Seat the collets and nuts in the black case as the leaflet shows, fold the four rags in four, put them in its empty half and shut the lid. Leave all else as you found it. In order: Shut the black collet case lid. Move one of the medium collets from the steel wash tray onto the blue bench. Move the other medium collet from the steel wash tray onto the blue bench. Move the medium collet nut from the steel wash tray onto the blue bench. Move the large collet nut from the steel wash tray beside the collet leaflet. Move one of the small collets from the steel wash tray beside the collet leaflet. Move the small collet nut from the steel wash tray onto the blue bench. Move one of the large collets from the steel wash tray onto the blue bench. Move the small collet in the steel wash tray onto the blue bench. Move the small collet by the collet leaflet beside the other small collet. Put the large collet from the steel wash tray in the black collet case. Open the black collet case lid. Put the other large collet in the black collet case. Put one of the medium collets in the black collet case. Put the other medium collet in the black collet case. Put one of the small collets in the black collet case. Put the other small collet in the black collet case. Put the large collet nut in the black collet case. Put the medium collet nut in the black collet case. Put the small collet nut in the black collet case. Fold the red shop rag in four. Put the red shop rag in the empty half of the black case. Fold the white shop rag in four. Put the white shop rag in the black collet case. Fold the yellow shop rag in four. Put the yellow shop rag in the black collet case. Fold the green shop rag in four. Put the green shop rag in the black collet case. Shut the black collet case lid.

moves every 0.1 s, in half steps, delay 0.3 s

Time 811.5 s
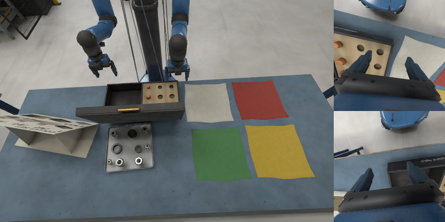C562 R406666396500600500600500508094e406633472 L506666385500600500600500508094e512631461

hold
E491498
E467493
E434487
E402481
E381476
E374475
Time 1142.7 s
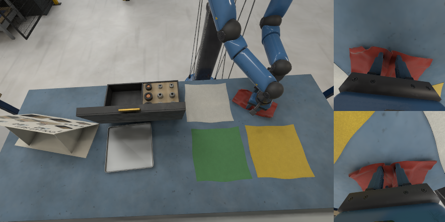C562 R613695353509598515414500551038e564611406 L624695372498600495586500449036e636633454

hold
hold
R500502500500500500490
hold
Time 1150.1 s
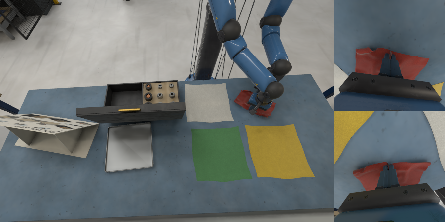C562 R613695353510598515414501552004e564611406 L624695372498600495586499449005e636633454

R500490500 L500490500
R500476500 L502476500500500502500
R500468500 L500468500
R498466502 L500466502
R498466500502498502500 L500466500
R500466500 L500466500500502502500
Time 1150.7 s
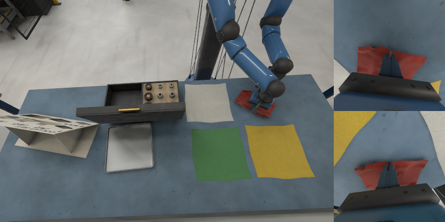C562 R613691352510598515414501552004e563613407 L624691372497600495586500449005e636633454

R502470500 L500470500
R500476500 L502478500
L500486500
hold
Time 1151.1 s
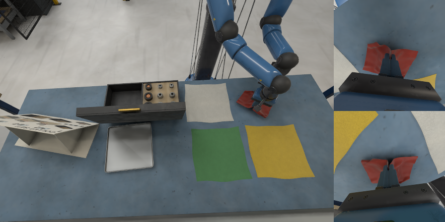C562 R613684353509598515414500551004e562614408 L624684372496600495585500448005e636633454

hold
R500498500
hold
hold
L502500500
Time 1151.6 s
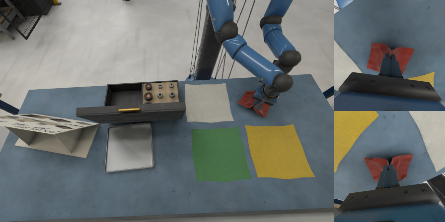C562 R613682353509598515414500551004e562614408 L624682372496600495585500448005e636633454

R502500500
hold
hold
hold
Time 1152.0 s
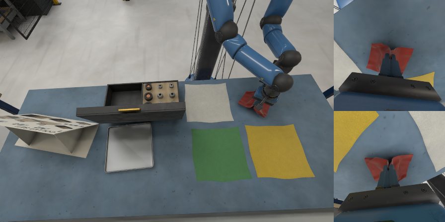C562 R613682353509598515414500551004e562614408 L625682372496600495585500448005e636633454

R498482500500502500500 L502482502
R498462502500504500500 L502464500500502500500
R496448504500506500500 L500450500500504500500
R494440504498508500500 L498440500498506500500
R488440503496510498500 L492440497496510498500
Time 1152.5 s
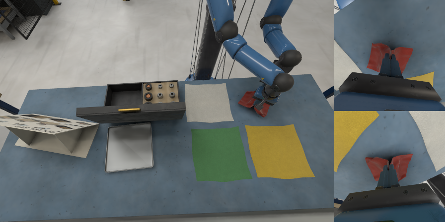C562 R613679352509598515415500552004e561614409 L625680372496600494585500448005e636633453

R480446502492516497500 L488446495494514498500
R474456504490520495500 L487456493490520495500
R472464504489522493500 L485464493487522493500
R470468504487524493500 L483468493487522493500
